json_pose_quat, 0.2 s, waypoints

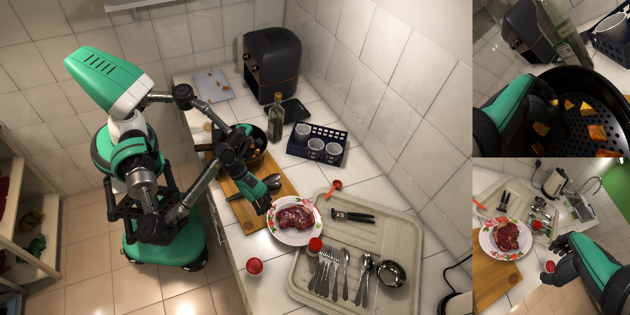R 391 -532 263, -1 0 -100, 55 -84 0, 54, tips 15 12 124, 21 81 126, 4 81 126, -12 82 122, -27 84 109. L 540 -105 76, 14 19 -97, -60 -76 -24, 13, tips 15 -32 124, 24 -59 125, 6 -61 125, -10 -42 56, -22 -42 51. Base. Camera 170 -998 1123, 20 60 -77, 93 -36 -4
{"right": {"position": [0.391, -0.532, 0.263], "rotation": [0.001, -0.958, -0.286, 0.003], "gripper": 0.054, "thumb": [0.015, 0.012, 0.124], "index": [0.021, 0.081, 0.126], "middle": [0.004, 0.081, 0.126], "ring": [-0.012, 0.082, 0.122], "little": [-0.027, 0.084, 0.109]}, "left": {"position": [0.540, -0.105, 0.076], "rotation": [0.116, -0.938, 0.325, -0.036], "gripper": 0.013, "thumb": [0.015, -0.032, 0.124], "index": [0.024, -0.059, 0.125], "middle": [0.006, -0.061, 0.125], "ring": [-0.010, -0.042, 0.056], "little": [-0.022, -0.042, 0.051]}, "base": [0.000, 0.000, 0.000]}

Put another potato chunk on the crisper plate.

{"left": {"position": [0.539, -0.105, 0.058], "gripper": 0.000, "thumb": [0.016, -0.039, 0.122], "index": [0.023, -0.054, 0.124], "middle": [0.006, -0.057, 0.124], "ring": [-0.010, -0.042, 0.057], "little": [-0.021, -0.041, 0.052]}}
